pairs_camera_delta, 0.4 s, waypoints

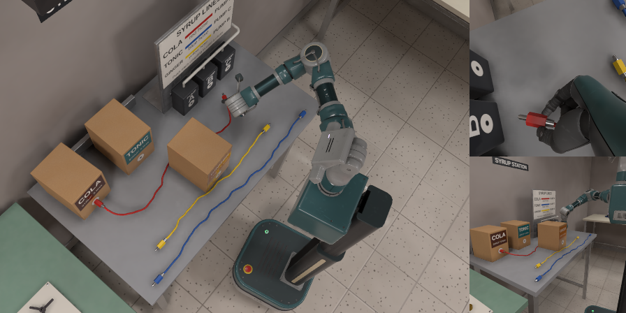R -31 -227 1827, -63 -13 77, 77 1 64, 6, tips 13 32 124, 17 59 124, 6 45 62, -10 43 56, -22 42 51. Base. Camera 1665, 9 -40 -91

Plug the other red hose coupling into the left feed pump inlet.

position x=-36 y=+18 z=-2 rotation rx=-0.4 ry=-10.4 rz=-13.4 grip=-6 thumb thumb_x=+3 thumb_y=+16 thumb_z=-5 index index_x=+1 index_y=-13 index_z=-4 middle middle_x=+0 middle_y=+0 middle_z=+0 ring ring_x=+0 ring_y=+0 ring_z=+0 little little_x=+1 little_y=-1 little_z=+1 | base forward=+0 left=+0 turn_left=+0.0
